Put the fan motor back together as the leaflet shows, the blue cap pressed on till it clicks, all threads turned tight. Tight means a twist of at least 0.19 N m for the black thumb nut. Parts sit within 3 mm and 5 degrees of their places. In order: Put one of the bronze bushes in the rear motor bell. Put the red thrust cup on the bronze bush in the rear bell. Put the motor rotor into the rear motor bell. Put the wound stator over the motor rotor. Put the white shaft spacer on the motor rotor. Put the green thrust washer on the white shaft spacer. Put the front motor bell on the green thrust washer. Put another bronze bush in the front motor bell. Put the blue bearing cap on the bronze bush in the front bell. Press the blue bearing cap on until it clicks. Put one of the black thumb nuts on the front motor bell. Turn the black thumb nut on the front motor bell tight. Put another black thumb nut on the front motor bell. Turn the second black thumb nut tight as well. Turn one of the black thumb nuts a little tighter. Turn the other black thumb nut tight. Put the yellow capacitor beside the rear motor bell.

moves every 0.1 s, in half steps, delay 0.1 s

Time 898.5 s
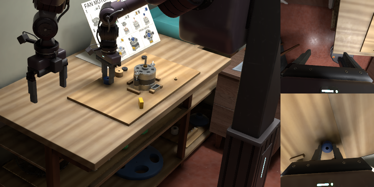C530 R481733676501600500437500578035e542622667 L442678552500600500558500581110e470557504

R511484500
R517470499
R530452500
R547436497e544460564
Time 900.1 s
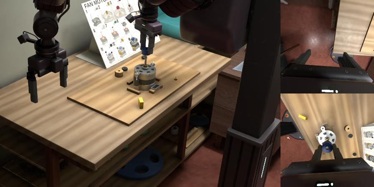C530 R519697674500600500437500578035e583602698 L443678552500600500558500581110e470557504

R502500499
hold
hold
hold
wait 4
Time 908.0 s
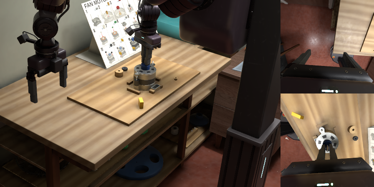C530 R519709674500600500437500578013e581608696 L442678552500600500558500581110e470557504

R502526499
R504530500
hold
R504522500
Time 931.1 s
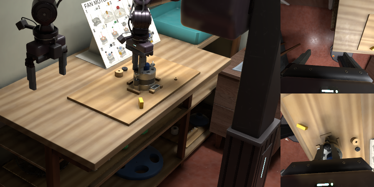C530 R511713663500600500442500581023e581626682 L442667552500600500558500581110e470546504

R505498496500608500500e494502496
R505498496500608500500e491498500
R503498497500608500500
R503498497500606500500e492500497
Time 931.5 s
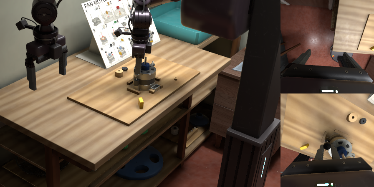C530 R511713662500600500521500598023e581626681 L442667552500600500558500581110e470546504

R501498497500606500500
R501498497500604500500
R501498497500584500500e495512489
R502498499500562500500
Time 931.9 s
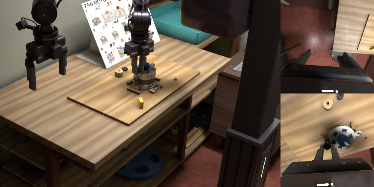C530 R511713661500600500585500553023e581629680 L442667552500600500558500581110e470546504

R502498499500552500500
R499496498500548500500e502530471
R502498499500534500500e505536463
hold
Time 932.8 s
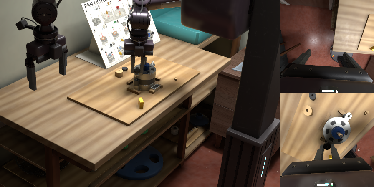C530 R510713661500600500600500506023e583635674 L442667552500600500558500581110e470546504

hold
hold
R504498498
R504498498500486500500
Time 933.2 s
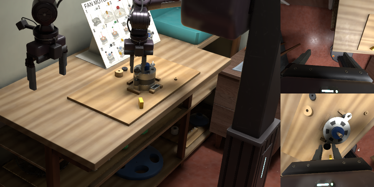C530 R510713661500600500600500506031e582634674 L442667552500600500558500581110e470546504

R504498500500444500500
R505498502500408500500
R503498503500394500500e485462535
R504500505498392501500e479450542
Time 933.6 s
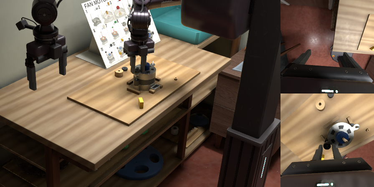C530 R511713661500600500585499552031e582633676 L442667552500600500558500581110e470546504

R505498506498392501500
R504498505500392500500
R503498503500390500500
R501498502500390500500
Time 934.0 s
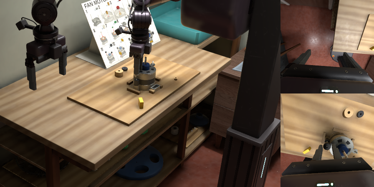C530 R511713662500600500518500598031e580624683 L442667552500600500558500581110e470546504

R501500502500392500500e482476513
R501500502500392500500
R501498502500392500500
R500498500500392500500
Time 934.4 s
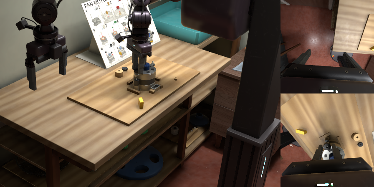C530 R511713663500600500448500585031e577619686 L442667552500600500558500581110e470546504

R500498500500390500500
R500498500498390501500
R502498499500392500500e481474506
R502498499500392500500
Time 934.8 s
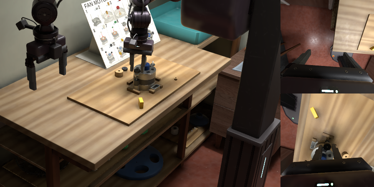C530 R510713663500600500400500508031e574615687 L442667552500600500558500581110e470546504

R501498497500392500500
R502500499500392500500
R504498498498392501500
R504498498498406501500
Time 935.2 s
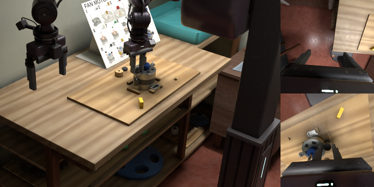C530 R510713663501600500427501432031e570610689 L442667552500600500558500581110e470546504

R504500500500446500500
hold
hold
R503498501500502500469
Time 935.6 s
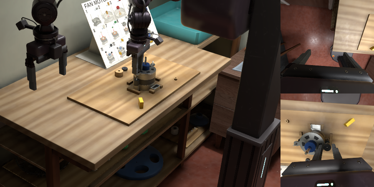C530 R510713662501600500454500411031e569607689 L442667552500600500558500581110e470546504

hold
hold
hold
hold
R503498501501532502500
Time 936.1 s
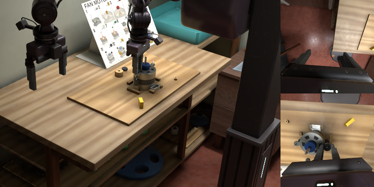C530 R510713662501600500454500411023e569607689 L442667552500600500558500581110e470546504

R503498501501578502500
R503498501500602500500
R503498501500608500500
R503498501500610500500
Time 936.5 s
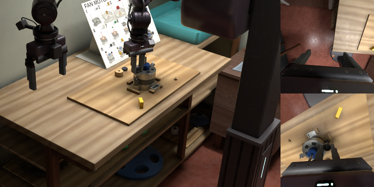C530 R510713662500600500412500452023e571611689 L442667552500600500558500581110e470546504

R503498501500608500500
R503498501500608500500
R503498501500608500500
R503498501500608500500
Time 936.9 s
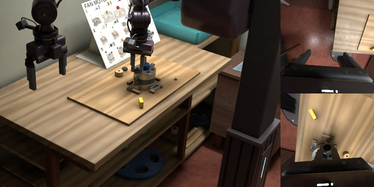C530 R510713662500600500406500533023e575616687 L442667552500600500558500581110e470546504

R504498500500610500500
R504498500502608499500
R504498500500608500500e501518488
R504498500500610500500
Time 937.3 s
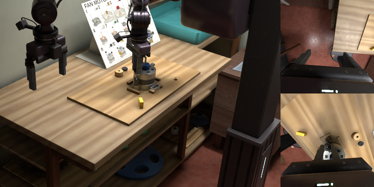C530 R510713662500600500461500592023e577622684 L442667552500600500558500581110e470546504

R504498500500608500500
R504498500500608500500
R504498500500608500500
R504498500500610500500
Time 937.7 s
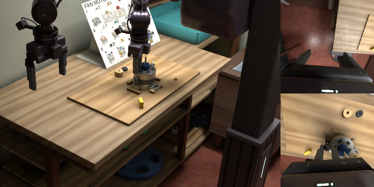C530 R510713662500600500543500590023e580626682 L442667552500600500558500581110e470546504

R504498500500608500500e501516487
R504498500500602500500
R504498500500596500500
R502498499500578500500e500524476
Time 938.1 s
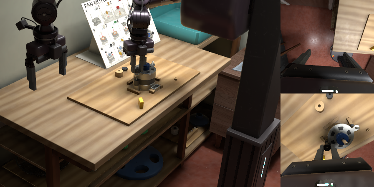C530 R510713662500600500595500532023e581630679 L442667552500600500558500581110e470546504

R502498499500540500500
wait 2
R503498501500500500500
hold
R504498500500500500510
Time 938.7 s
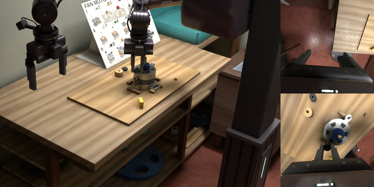C530 R510713662500600500600500506023e582633676 L442667552500600500558500581110e470546504

R504498500500500500508
hold
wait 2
R502498499
R500500500500482500500
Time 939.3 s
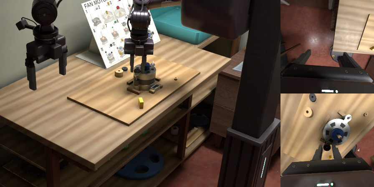C530 R510713663500600500600500506031e582633676 L442667552500600500558500581110e470546504

R502500499500440500500
R503498501500406500500
R503498501500394500500e485468524
R502498499500392500500
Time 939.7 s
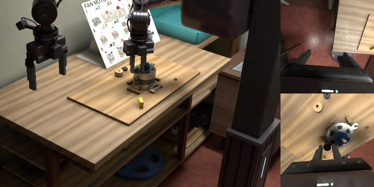C530 R510713662500600500589500545031e581631677 L442667552500600500558500581110e470546504

R503498501500392500500
R503498501500392500500e486476517
R502498499500390500500
R502498499498390501500
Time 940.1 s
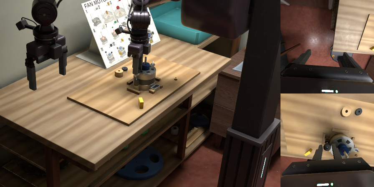C530 R510713663500600500527500596031e579625682 L442667552500600500558500581110e470546504

R504500500498392501500
R503500501500392500500
R503498501500392500500
R502498499500392500500
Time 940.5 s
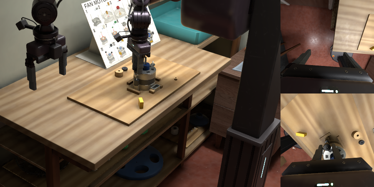C530 R510713663500600500455500589031e577621685 L442667552500600500558500581110e470546504

R502498499500392500500e483474510
R502498499500392500500
R502498499500392500500
R504498498498390501500
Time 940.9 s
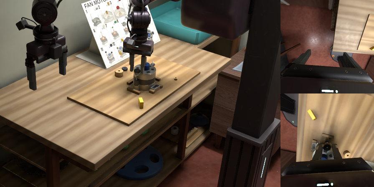C530 R510713663501600500401501517031e574615687 L442667552500600500558500581110e470546504

R503498501498390501500
R503500501500392500500
R502500499501392502500
R503498501500410500500
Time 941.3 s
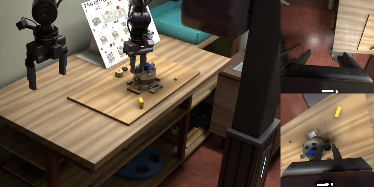C530 R510713662501600500422500438031e571611688 L442667552500600500558500581110e470546504

R503498501500452500500
hold
hold
R504498500500500500469
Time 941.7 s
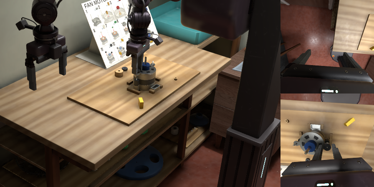C530 R510713663500600500454500411031e569608689 L442667552500600500558500581110e470546504

hold
hold
hold
hold
hold
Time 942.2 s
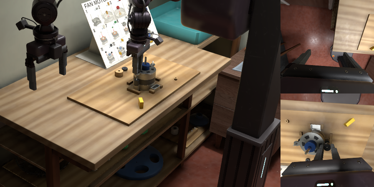C530 R510713662500600500454500411023e570608689 L442667552500600500558500581110e470546504

R503500501500504500500
R503500501500538500500
R503500501500582500500
R503500501500604500500
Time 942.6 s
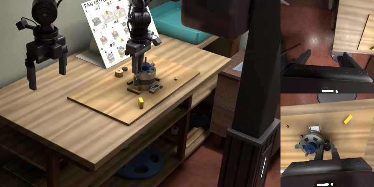C530 R510713662501600500437500423023e570609689 L442667552500600500558500581110e470546504

R503500501501608502500
R503500501500608500500
R503500501500608500500
R503500501500608500500
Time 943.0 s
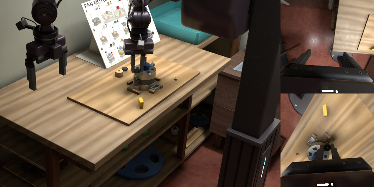C530 R510713662500600500400500494023e573615687 L442667552500600500558500581110e470546504

R503500501500610500500
R503500501500610500500
R503500501500608500500e504518489
R503500501502608499500
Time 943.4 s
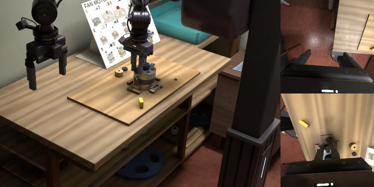C530 R510713662500600500429500571023e577620685 L442667552500600500558500581110e470546504

R503500501500608500500
R504500500500608500500
R504500500500608500500
R504500500500608500500
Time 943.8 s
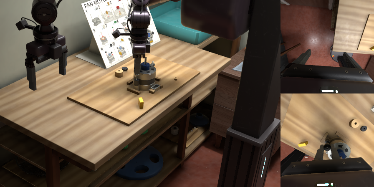C530 R510713662500600500494500600023e579624683 L442667552500600500558500581110e470546504

R504500500500610500500
R504500500500610500500e501516487
R504500500500608500500
R504500500500608500500
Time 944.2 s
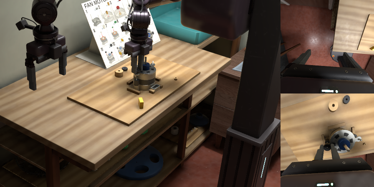C530 R510713662500600500570500571023e581629680 L442667552500600500558500581110e470546504

R504500500500604500500
R504500500500572500500
hold
hold
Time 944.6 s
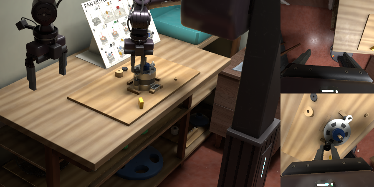C530 R510713662500600500600500506023e582633676 L442667552500600500558500581110e470546504

hold
R504500500499500498510
R504500500500500500508
hold
hold
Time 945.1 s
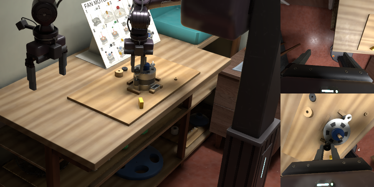C530 R510713663500600500600500505024e583633676 L442667552500600500558500581110e470546504

R500498500500482500500
R499498498500440500500
R500498500500404500500
R500498500500392500500e485474520
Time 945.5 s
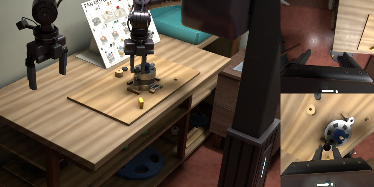C530 R510714662500600500597500526031e582632677 L442667552500600500558500581110e470546504

R502498499500392500500e482468523
R504498500500392500500
R503498501500392500500
R503498501500392500500
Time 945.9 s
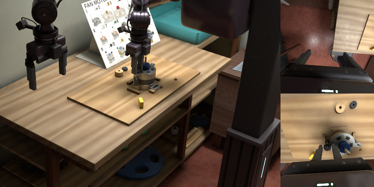C530 R510713662500600500546500589031e579626681 L442667552500600500558500581110e470546504

R503498501500390500500
R502498499500390500500e484474514
R502498499500392500500
R503498501500392500500
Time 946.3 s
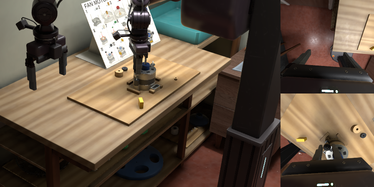C530 R510713662500600500465500594031e577621684 L442667552500600500558500581110e470546504

R503500501498392501500
R502498499498392501500
R504498498500392500500
R504498498500390500500
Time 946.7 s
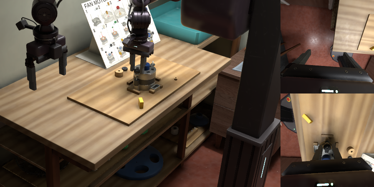C530 R510713663500600500407500537031e575617687 L442667552500600500558500581110e470546504

R502500499500390500500e479474507
R501500502500392500500
R503498501500392500500
R503498501498392501500
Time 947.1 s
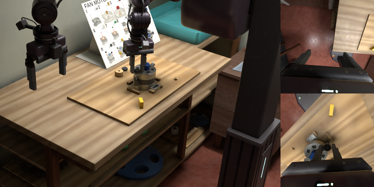C530 R510714662501600500410501455031e571611688 L442667552500600500558500581110e470546504

R502498499498410501500
R504498500501452502500
R504498498501486502500
hold
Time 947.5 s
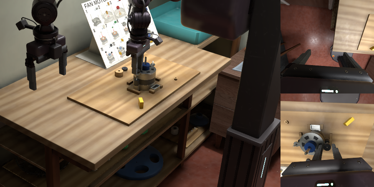C530 R510713662501600500452500412031e569607689 L442667552500600500558500581110e470546504

hold
R503500501500500500469
R503500501
hold
hold
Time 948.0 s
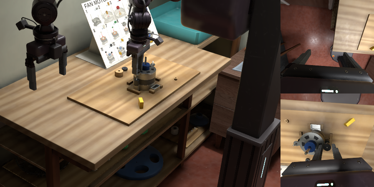C530 R510713662500600500454500411027e569607689 L442667552500600500558500581110e470546504

hold
hold
R503498501500518500500
R503498501500560500500
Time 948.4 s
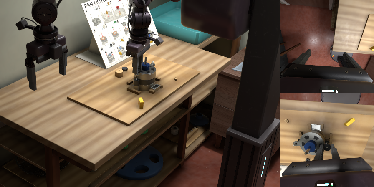C530 R510713662500600500453500412023e569607689 L442667552500600500558500581110e470546504

R503498501500596500500
R503498501500608500500
R503498501500608500500
R503498501500608500500
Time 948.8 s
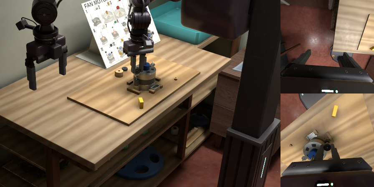C530 R510713662500600500407500464023e572612688 L442667552500600500558500581110e470546504

R503498501500608500500
R503498501500610500500
R503498501500610500500
R503498501500608500500
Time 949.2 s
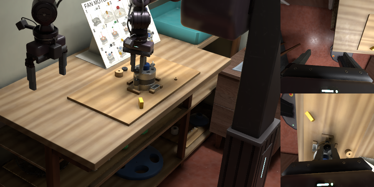C530 R510713662500600500411500545023e575618686 L442667552500600500558500581110e470546504

R504498500500608500500
R504498500500608500500
R504498500500608500500
R504498500500608500500e501516488
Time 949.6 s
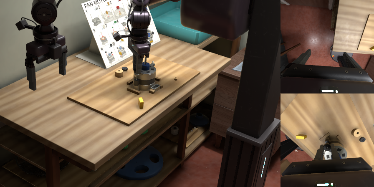C530 R510714662500600500473500596023e578623684 L442667552500600500558500581110e470546504

R504498500500608500500
R504498500500608500500
R504498500500610500500
R504498500500610500500
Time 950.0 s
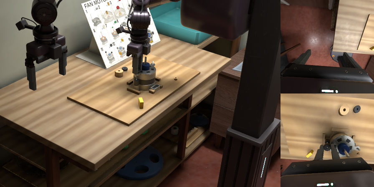C530 R510714662500600500553500585023e580627681 L442667552500600500558500581110e470546504

R504498500500608500500
R503498501500608500500
R504498500500592500500
R504498500500548500500
